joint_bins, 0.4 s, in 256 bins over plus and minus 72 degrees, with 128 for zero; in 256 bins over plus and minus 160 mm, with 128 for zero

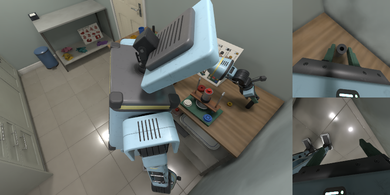R joints 19 23 -73 40 25 -20 51, 118 -300 393, 0 0 -100, -2 -100 0, 110. L joints 96 5 -90 49 -113 39 23, 732 -9 962, 62 -35 -71, -49 -87 0, 38. Torso joints 476. Base. Camera 31 -427 1716, 2 60 -80, 99 -14 -8

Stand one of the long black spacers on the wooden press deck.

128 128 128 128 128 128 128 255 128 128 128 128 128 128 128 67 128 128 128 128
